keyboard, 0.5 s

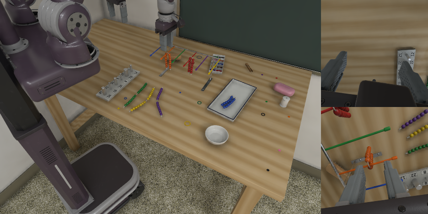R 14 505 905, 0 100 0, -63 0 -78, 34. L -222 446 1097, 0 100 0, 68 0 -73, 94. Base. Camera 1478, -2 70 71, 100 3 0

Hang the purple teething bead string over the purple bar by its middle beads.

R> a19 f4 s82 e19
